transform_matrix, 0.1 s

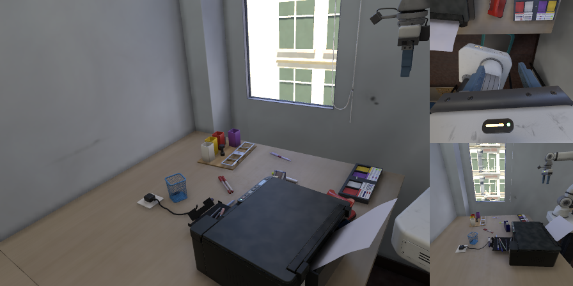R 280 -15 543, -6 0 -100, 35 -94 -2, 65. Base. Camera -112 941 785, 74 -52 -43, -61 -79 -9
matrix: 0.937 0.345 -0.056 0.280 0.346 -0.938 -0.004 -0.015 -0.054 -0.015 -0.998 0.543; gripper: 0.065
base: 0.000 0.000 0.000

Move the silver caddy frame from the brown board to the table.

matrix: 0.940 0.320 -0.117 0.271 0.319 -0.947 -0.031 -0.058 -0.120 -0.008 -0.993 0.495
